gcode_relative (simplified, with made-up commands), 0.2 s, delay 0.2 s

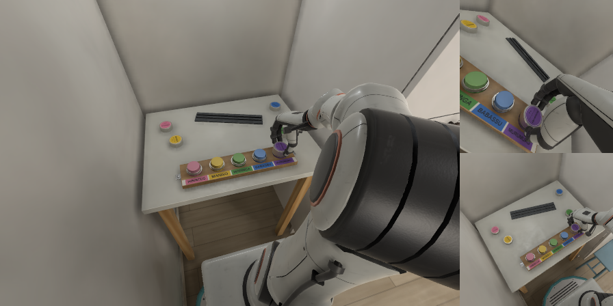R 484 -199 65, -1 1 -100, 100 4 -1, 53, tips 21 30 176, 34 104 178, 9 104 178, -14 60 80, -31 59 72. Camera 17 136 622, 65 -17 -74, -25 -97 0

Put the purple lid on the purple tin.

G91 G1 X0.2 Y-0.1 Z-2.8 A0.0 B0.0 C0.0 S54.1
M100 (thumb) -0.5 -8.9 1.1
M100 (index) 0.5 5.6 0.5
M100 (middle) 0.0 4.6 0.6
